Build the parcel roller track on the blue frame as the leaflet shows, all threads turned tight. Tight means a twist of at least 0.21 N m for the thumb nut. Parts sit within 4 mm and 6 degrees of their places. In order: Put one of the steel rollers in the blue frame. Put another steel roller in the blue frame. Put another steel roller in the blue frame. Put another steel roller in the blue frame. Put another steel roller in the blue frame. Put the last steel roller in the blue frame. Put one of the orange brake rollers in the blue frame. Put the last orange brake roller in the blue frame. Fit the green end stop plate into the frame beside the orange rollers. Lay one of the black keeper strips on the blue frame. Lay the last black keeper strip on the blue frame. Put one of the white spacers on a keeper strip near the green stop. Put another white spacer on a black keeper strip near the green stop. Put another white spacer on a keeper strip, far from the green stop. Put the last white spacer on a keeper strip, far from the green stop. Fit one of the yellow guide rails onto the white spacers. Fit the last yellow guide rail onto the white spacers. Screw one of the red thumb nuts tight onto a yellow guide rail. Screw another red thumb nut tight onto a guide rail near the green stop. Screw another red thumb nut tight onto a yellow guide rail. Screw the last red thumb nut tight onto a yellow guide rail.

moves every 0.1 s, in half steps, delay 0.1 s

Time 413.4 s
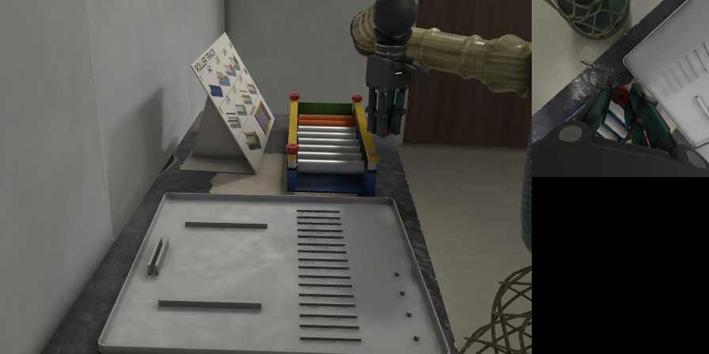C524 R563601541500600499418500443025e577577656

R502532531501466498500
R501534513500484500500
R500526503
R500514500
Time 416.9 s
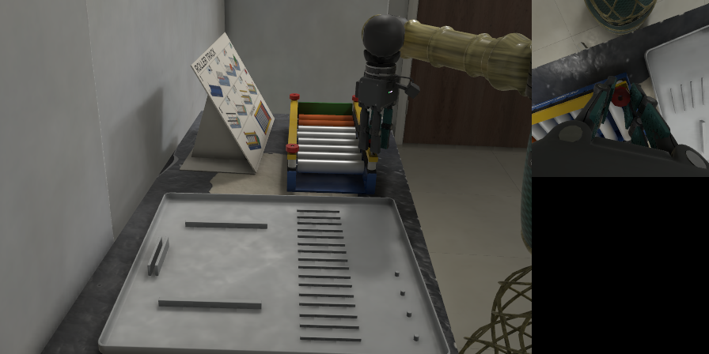C524 R561613550500600500436500423025e589577665

R513482482
R512490484
R508494489e487502491
hold
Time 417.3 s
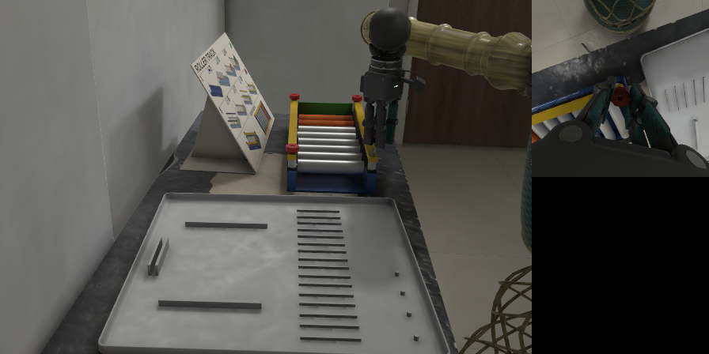C524 R563610547500600500436500423025e587574663

hold
hold
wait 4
R495506504
R490512510e511512508
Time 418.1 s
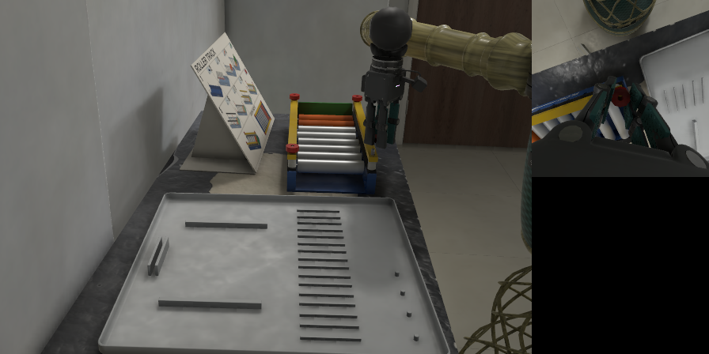C524 R563610547500600500436500423025e586575663

R489516515e516514512
R489518515e515516511
R494518508
R499520502
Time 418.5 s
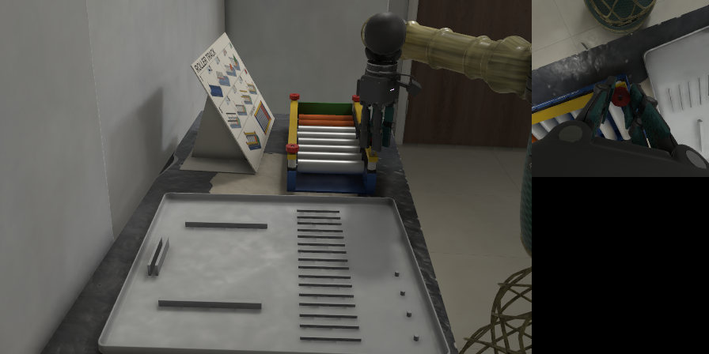C524 R561613549500600499436500423025e589578665

R500518500
R500514500
hold
R501506498
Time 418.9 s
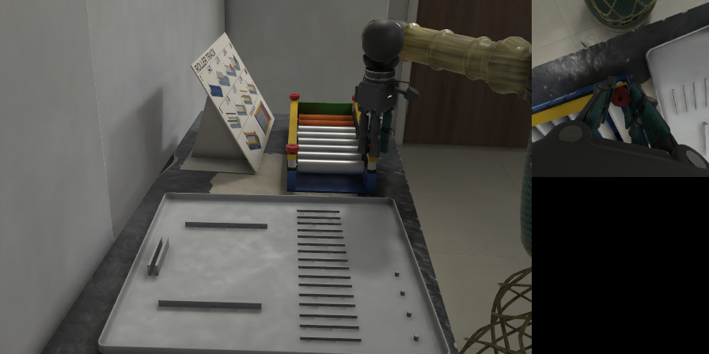C524 R561616550500600499436500423025e590579665

hold
hold
R501506498500544500500
R501506498500586500500e500496500
R501506498500602500500
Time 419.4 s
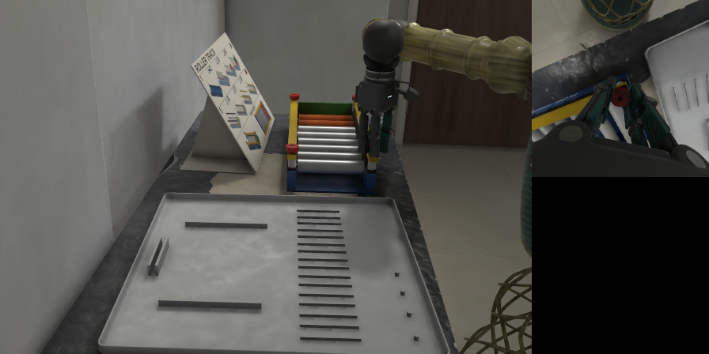C524 R561616550500600500426500432024e590578665

R501506498500604500500e500498500
R501506498500604500500
R501506498500604500500e502500504
R501506498500604500500
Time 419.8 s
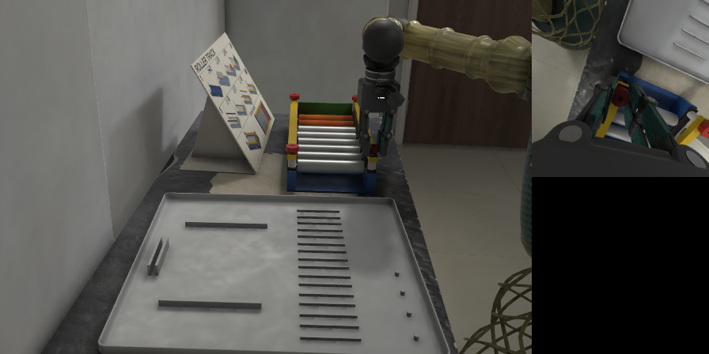C524 R561616550500600500400500503024e590577665

R501506498500604500500e500498500
R501506498500604500500
R501506498500604500500e502496501
R501506498500604500500
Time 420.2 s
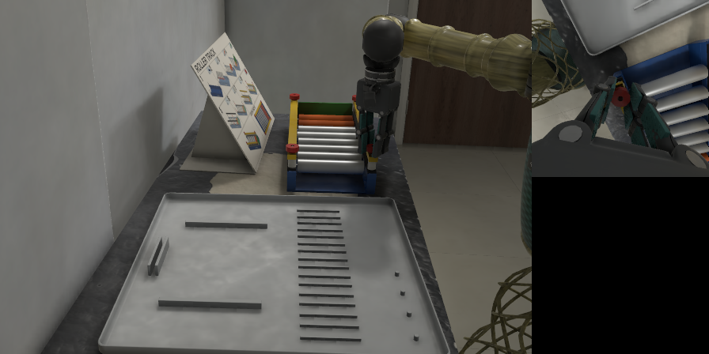C524 R561616550501600500431501572024e590575666

R501506498500604500500e502496501
R501506498500604500500
R501506498500604500500e502498501
R501506498500604500500
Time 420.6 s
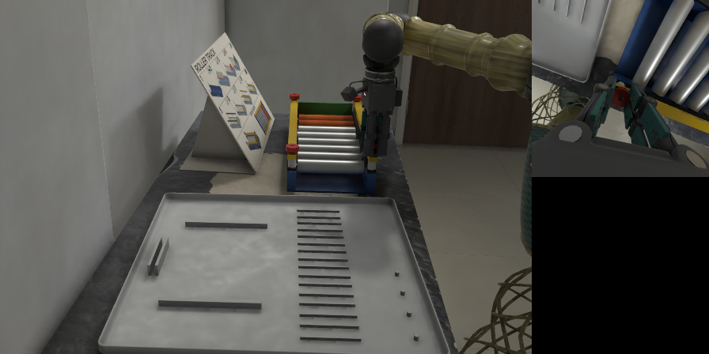C524 R561616550501600500502500600024e591574666

R501506498500604500500e502496501
R501506498500602500500e502498501
R501504498500604500500e500500500
R501504498500606500500
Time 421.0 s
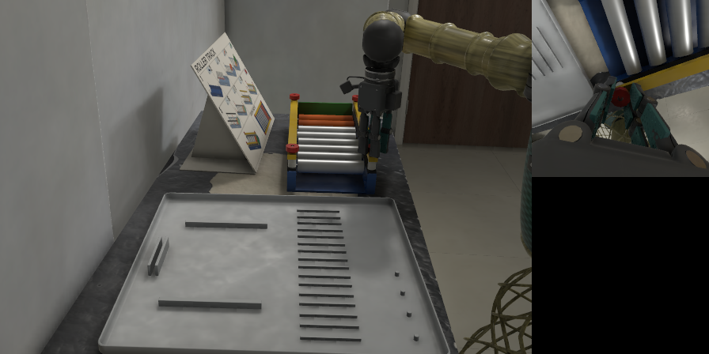C524 R561616550501600499571500570024e591573666

R501504498500598500500e502496501
R501504498500562500500
hold
hold
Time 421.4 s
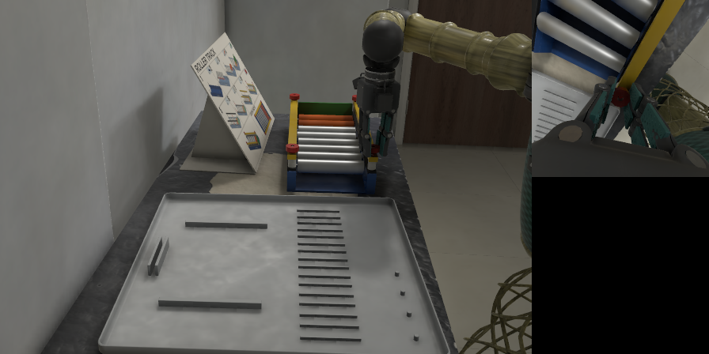C524 R561616550501600499599500512024e591572666

hold
R501504498500500500513
hold
hold
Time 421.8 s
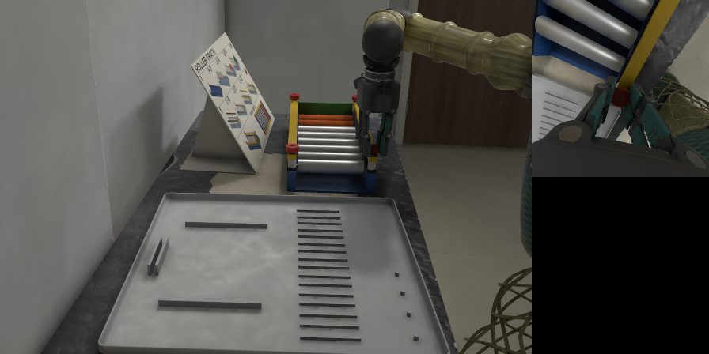C524 R561617550501600499599499511031e591572666

hold
R500500500500478500500
R500500500500438500500e500504500
R500500500500408500500
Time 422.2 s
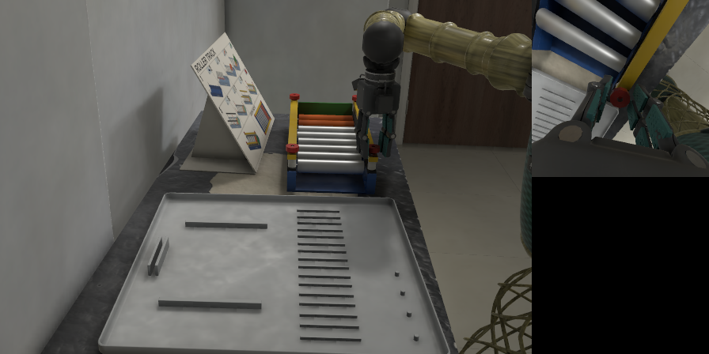C524 R561617550501600499597500524037e591572666

R498500499500400500500e497508498
R500500497500400500500
R501500498500398500500e497510498
R500498500500398500500
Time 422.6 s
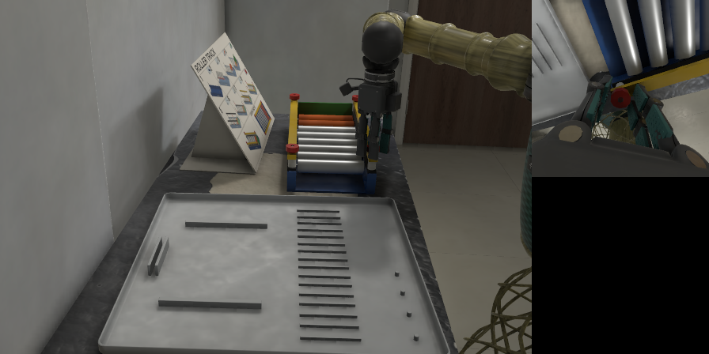C524 R561617550501600499554500584037e591573666

R500500500500398500500e498510499
R501500498500400500500
R501500498500400500500e497508498
R500498500500398500500
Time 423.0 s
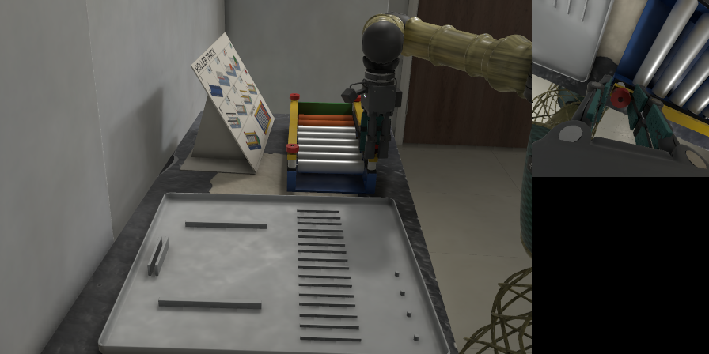C524 R561617550501600499480501598037e591575666

R500500500500398500500e498510499
R500500500500400500500
R500500497500400500500e495506496
R500500497500398500500
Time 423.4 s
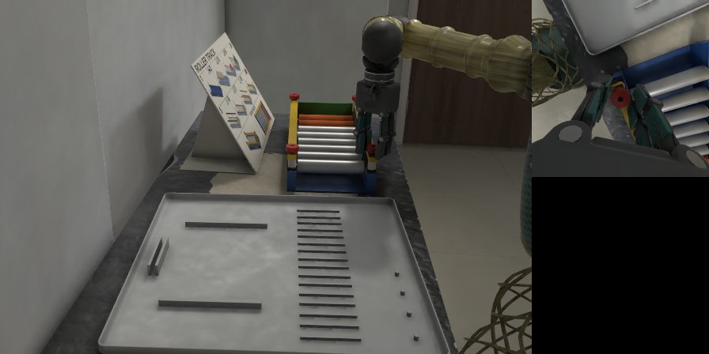C524 R561617550501600499418501557037e590576666

R501500498500398500500e499510502
R500500500500400500500
R500500500500398500500e497508500
R501500498500398500500
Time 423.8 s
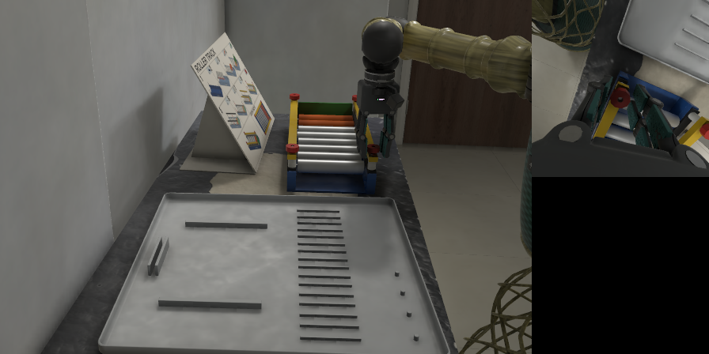C524 R561617550501600500401501483037e590577665

R501500498500400500500
R500500500500400500500
R500500500500400500500
R500498500500398500500
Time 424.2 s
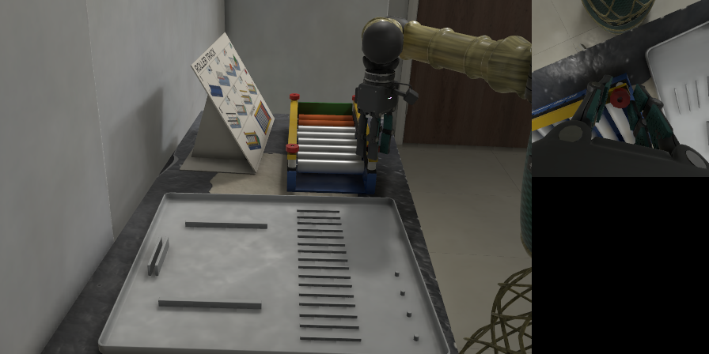C524 R561617550501600500441500420037e590577665

R501498498500398500500
R501500498500398500500
R500500500500398500500
R500500500500400500500
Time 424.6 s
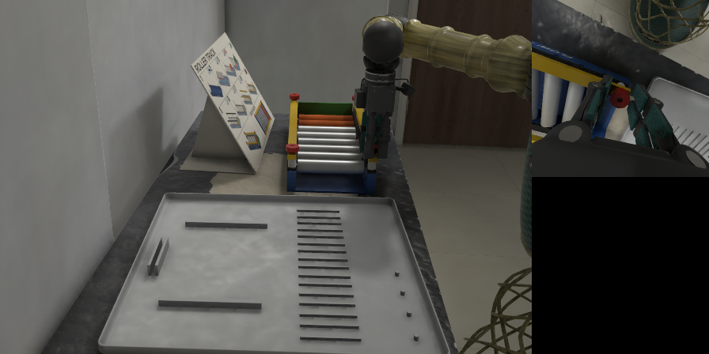C524 R561617550501600500514500401037e590576665

R500500497498400499500
R500500497498398499500
R500498500500408500500
R500498500502446501500
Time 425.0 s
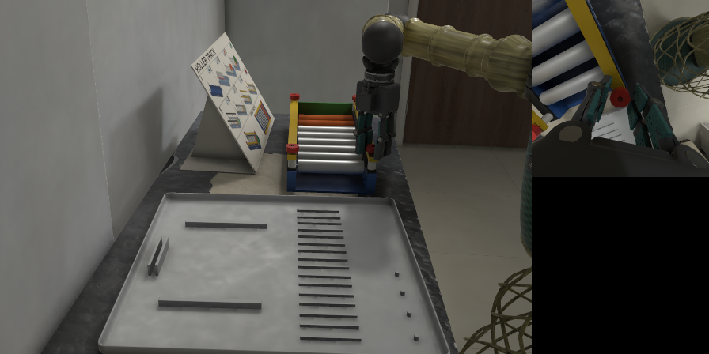C524 R561617550501600499578499437037e590575666

R500500500500482500500
hold
Re487564491
hold
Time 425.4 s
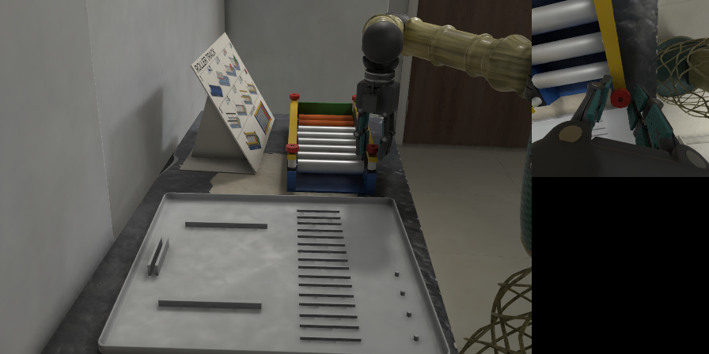C524 R561617550501600499587499450037e591575666

hold
R501500498500500500462
hold
hold
hold
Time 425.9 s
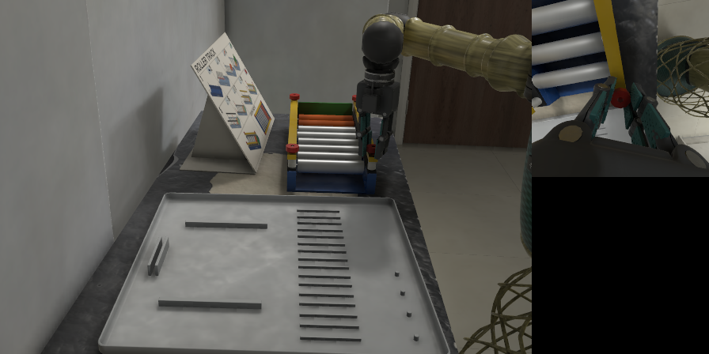C524 R561617550501600499587499450025e591575666

R501498498500510500500
R501498498500546500500
R501498498500584500500e502494501
R501498498500600500500
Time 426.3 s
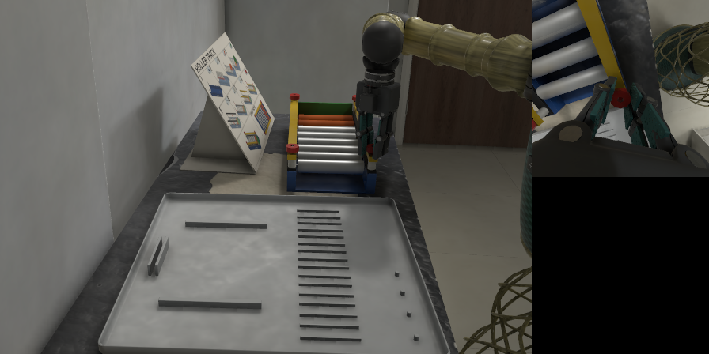C524 R561617550501600499573499431025e591574666

R501498498500600500500e500492497
R501498498502602501500
R501498498500602500500e500494497
R501498498500602500500
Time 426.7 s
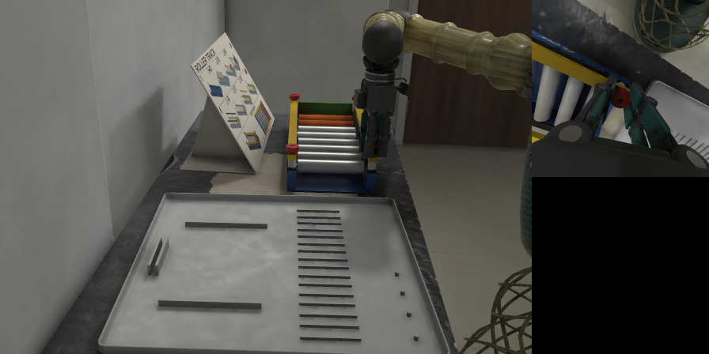C524 R561617550500600499504499400024e591572666

R501498498500600500500e500498500
R501498498501602498500
R501498498501602498500e497496498
R501498498500600500500
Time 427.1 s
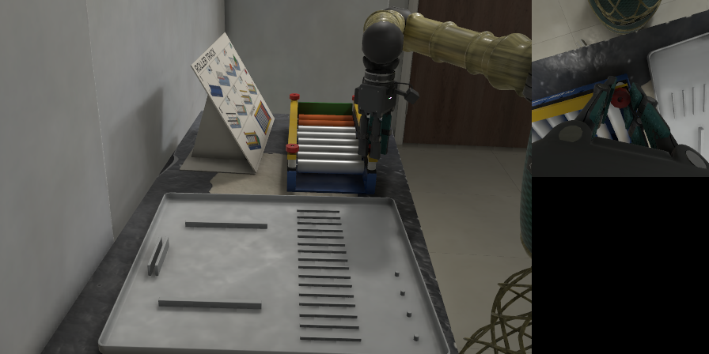C524 R561617550501600499433500425024e591571666

R501498498500602500500
R501498498501602498500e498492499
R501498498500602500500
R501498498500600500500e500498500
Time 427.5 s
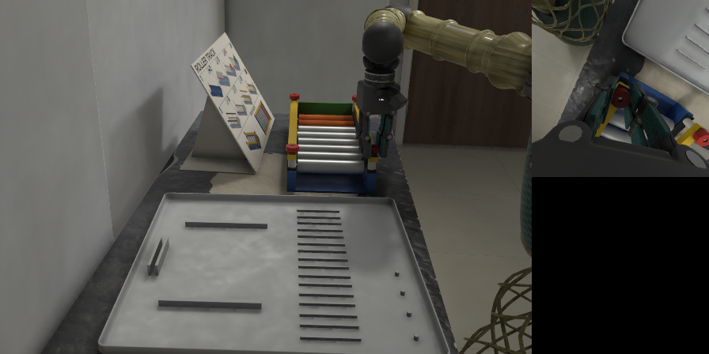C524 R561617550500600499400500493024e592569666

R501498498500600500500
R501498498500602500500e502492501
R501498498500602500500
R501498498500602500500e502494501
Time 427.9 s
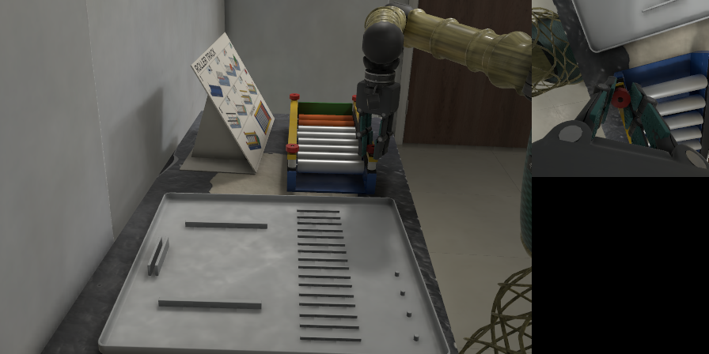C524 R561617550500600500423501564024e592568666

R501498498500602500500
R501498498500600500500e500498500
R501498498500600500500
R501498498500602500500
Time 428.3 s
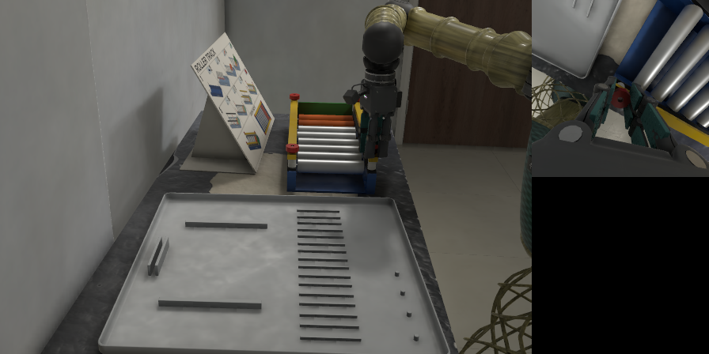C524 R561617550500600500489500599024e592567666

R501498498500602500500e502494501
R501496498500602500500
R501496498500602500500e500496500
R501496498500600500500
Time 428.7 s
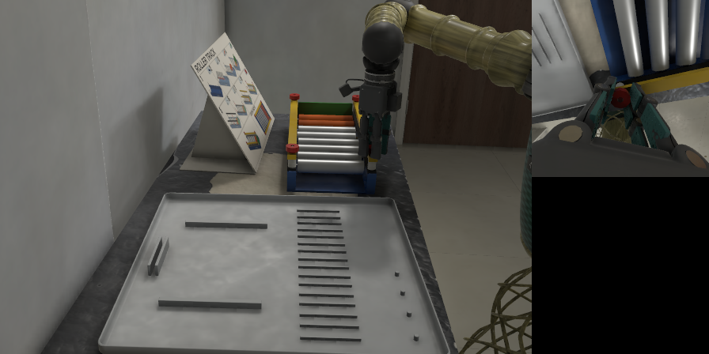C524 R561617550501600500561500579024e592565666

R501496498500602500500e502494501
R501496498500602500500
R501496498500572500500
R501496498500530500500
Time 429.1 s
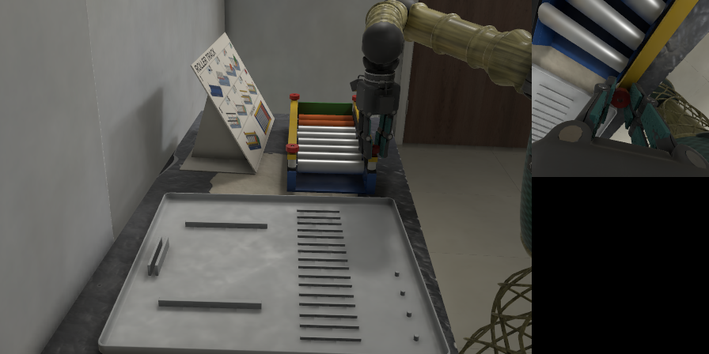C524 R561617550501600500599499517024e592563666

hold
hold
hold
R501496498500498500513
hold
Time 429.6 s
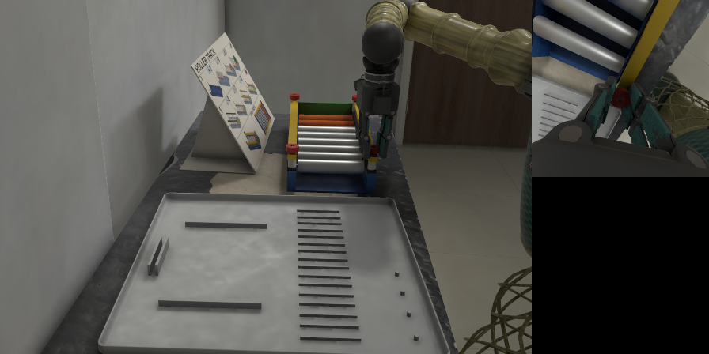C524 R561617550501600500599499510024e593563666

hold
hold
hold
R500500500500470500500e498508499
R500500500500428500500
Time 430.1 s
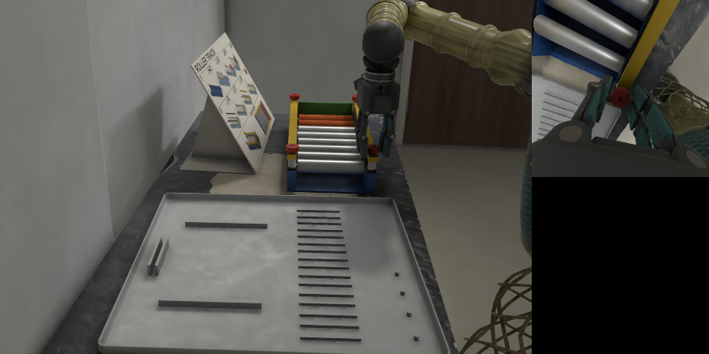C524 R561617550501600500599499511038e593563666

R500500500500406500500e498510499
R501500498500400500500
R501500498500400500500e499510502
R498498499500398500500
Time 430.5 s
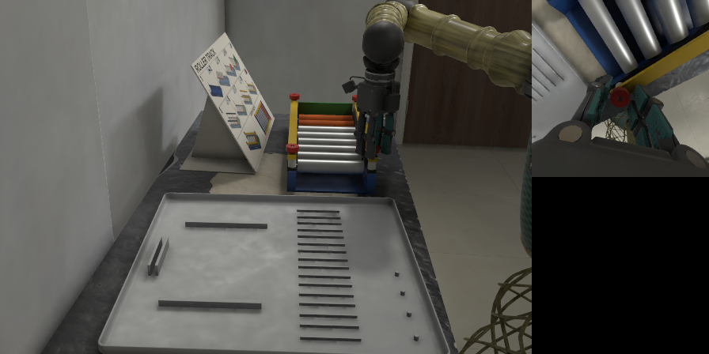C524 R561617550501600500573500568038e592564666

R498500499500398500500e499508502
R501500498500400500500
R501500498500400500500e499510502
R500500500500398500500
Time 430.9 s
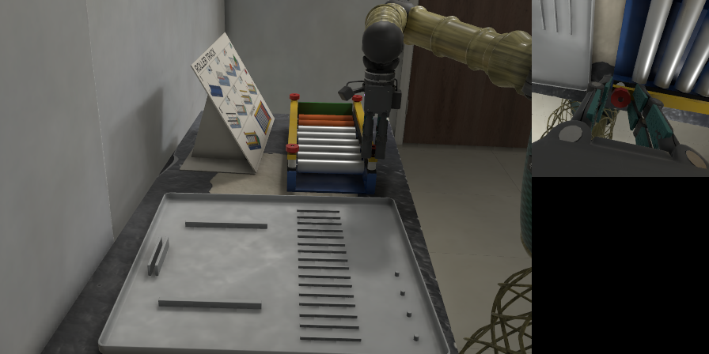C524 R561617550501600499505501600038e592566666

R500500500500398500500e498508499
R500500500500400500500
R501500498500400500500e497508498
R501498498500398500500
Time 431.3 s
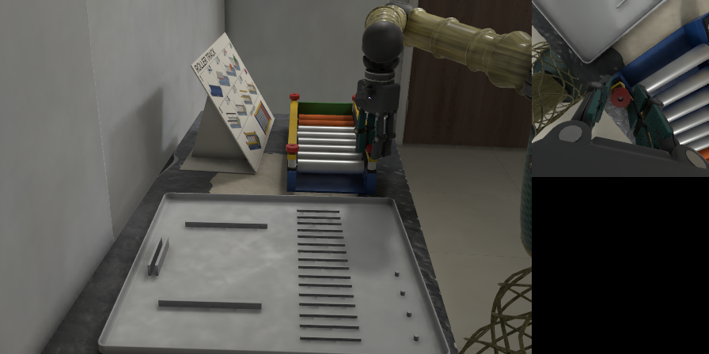C524 R561617550501600499435501576038e592567666

R500500500500398500500e498506499
R500500500500398500500e497512498
R500500500500400500500
R500500497500400500500e497506500
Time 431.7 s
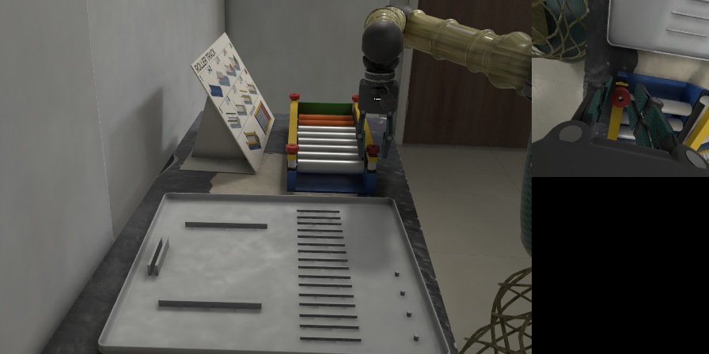C524 R561617550501600499400501508038e591569666

R500498497500398500500
R501500498500398500500e497508498
R500500500500400500500
R500500500500400500500e499512502
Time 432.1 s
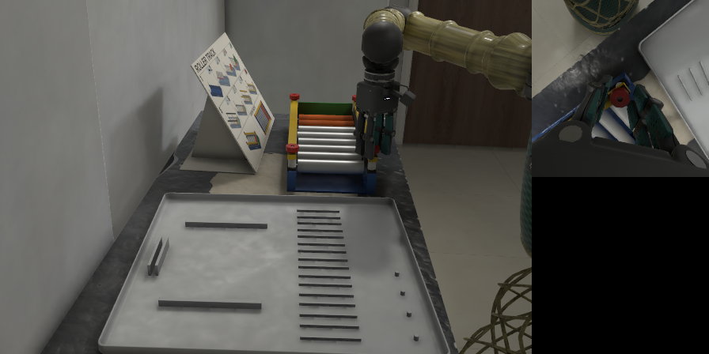C524 R561617550501600500423501436038e591571666

R500498500500398500500
R501500498500400500500
R501500498500400500500e499510502
R500500500500398500500
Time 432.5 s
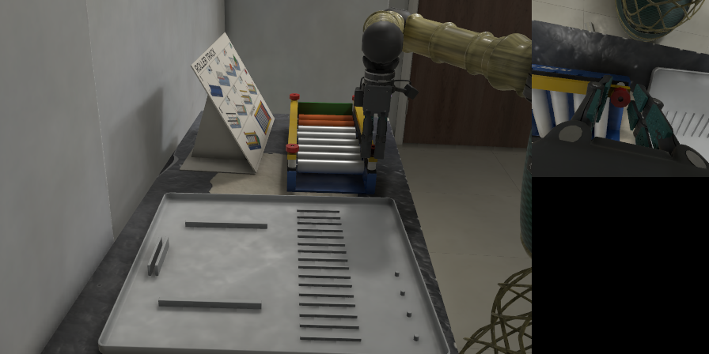C524 R561617550501600500488500401038e591572666

R498500499500398500500
R500498497500400500500e497508500
R501498498500400500500
R500502500500416500500
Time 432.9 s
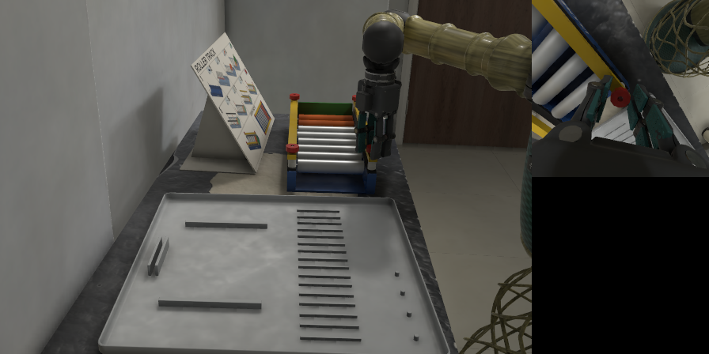C524 R561617550500600500561500421038e590574666

R500500500500454500500e500506500
R500498500500486500500
hold
hold
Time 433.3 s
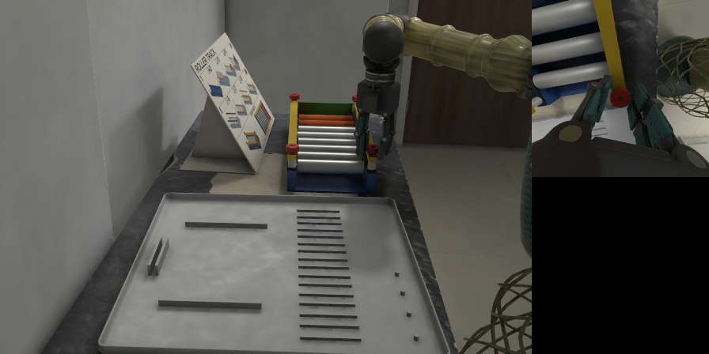C524 R561617550500600500587500451038e590575666

R501500498500500500462
hold
hold
hold
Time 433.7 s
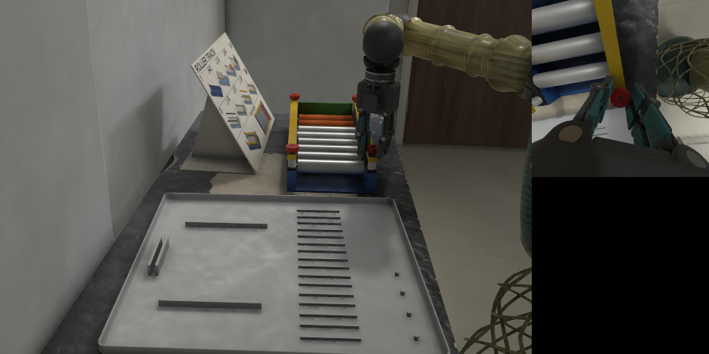C524 R561617550500600500587500451026e590575666

R501500498500516500500
R501500498500556500500
R501500498500588500500e500494500
R501500498500600500500
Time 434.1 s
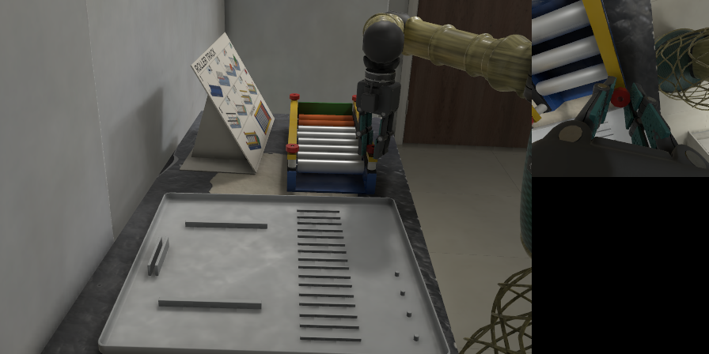C524 R561617550500600500576500435026e591574666

R501500498500602500500e500496500
R501500498500602500500
R501500498500602500500e500496500
R501500498500602500500
